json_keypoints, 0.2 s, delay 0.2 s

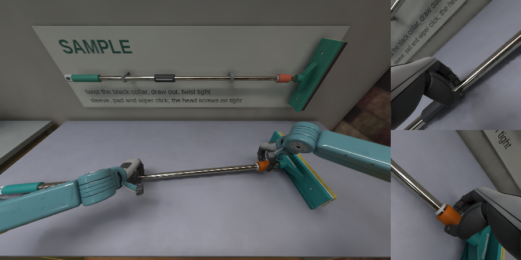R 483 -295 59, -24 -9 -97, 97 7 -24, 32, tips 15 24 124, 21 71 125, 4 72 125. L 437 225 40, 9 -2 -100, -99 -9 -9, 14, tips 14 -34 124, 20 -63 126, 4 -63 125. Base. Head 0 41. Camera 167 0 533, 75 0 -66, 0 -100 0
{"right": {"points": [511.7, -285.0, 175.4, 458.1, -297.4, 65.6, 508.6, -293.5, 52.9], "thumb": [15.1, 24.1, 123.9], "index": [21.4, 70.7, 125.4], "middle": [4.5, 71.8, 124.9]}, "left": {"points": [426.0, 227.4, 159.8, 420.0, 223.1, 38.8, 453.9, 226.1, 41.8], "thumb": [14.0, -33.8, 123.6], "index": [19.9, -62.6, 125.5], "middle": [4.1, -63.3, 125.0]}, "base": [0.0, 0.0, 0.000], "head": [0.001, 0.720]}

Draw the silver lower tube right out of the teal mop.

{"right": {"points": [511.6, -278.1, 175.6, 465.0, -290.0, 64.0, 501.4, -287.3, 54.9], "thumb": [19.5, 61.5, 108.8], "index": [20.2, 43.8, 115.4], "middle": [4.7, 59.4, 120.8]}, "left": {"points": [427.2, 220.1, 159.7, 427.9, 216.4, 39.4, 448.0, 218.2, 41.1], "thumb": [20.3, -70.3, 104.7], "index": [19.9, -37.2, 114.2], "middle": [4.2, -51.2, 119.8]}}
